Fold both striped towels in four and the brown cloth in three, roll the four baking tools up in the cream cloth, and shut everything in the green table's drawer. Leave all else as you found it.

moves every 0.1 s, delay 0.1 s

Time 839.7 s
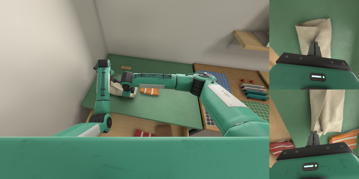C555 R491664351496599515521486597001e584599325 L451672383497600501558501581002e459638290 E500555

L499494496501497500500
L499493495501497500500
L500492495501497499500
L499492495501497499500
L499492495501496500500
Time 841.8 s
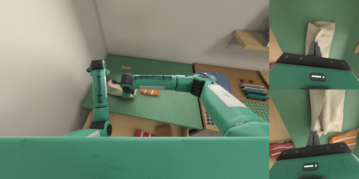C555 R491665349497598519521482596001e584599324 L448662373499599512538490592002e459644281 E500555

R500504494503500499500 L494499482505492498500e490511480
R500504494503500500500 L494501483505494498500e493510480
R499505494503500500500 L494504483505495497500
R500506494503500499500 L495506483505495497500
R500505494503500499500 L495507484505495498500
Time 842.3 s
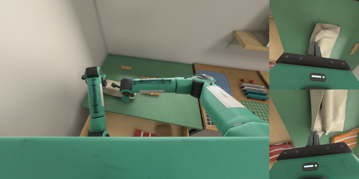C555 R491667347497597524521477595001e584601324 L445663365501598520528480594002e457648271 E500555

R500506494503500499500 L495508485505496499500
R499506494503501500500 L496509485504496499500e494507477
R499508494504501500500 L496511485504497498500e485508476
R500509494504500499500 L496512487504498498500e488507477
R500510495503500499500 L497514488504499499500
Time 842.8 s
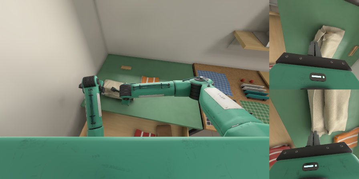C555 R491671344499595530521471593001e583603323 L442669358503596528520472594002e455652259 E500555

R500510496503500499500 L498514490504500499500
R500510496503500499500 L499514491
R500508496 L499511493502500500500
R500506497502500500500 L499509496502500500500
R500504498 L499507497
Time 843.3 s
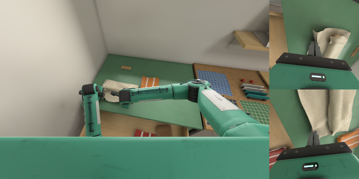C555 R490677343500594534521467592001e582606321 L441676354503594533520467592002e454654249 E500555

R500501498 L500503498
hold
hold
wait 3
R501500498 L500499498501500500500
R501501497501500500500 L500500496
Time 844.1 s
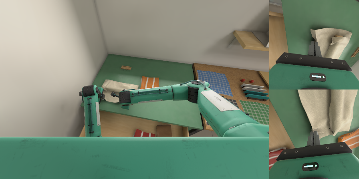C555 R490677342500594535521466592001e582607321 L441677353504594534520466592002e454654247 E500555

R500501495 L499501494502500500500
R500501494502501499500 L499501494
R500502493 L499501493502500500500
R500502493502500500500 L499501494502500499500
R500501494501500500500 L499501494
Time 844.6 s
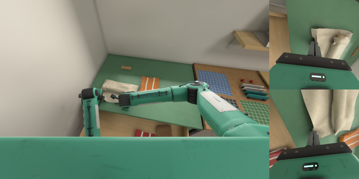C555 R490679340501593537521463591001e581609320 L441678351504593537520463591002e454655242 E500555

R500501495 L500501495501500500500
hold
R500500498501500500500 L500499499
hold
hold
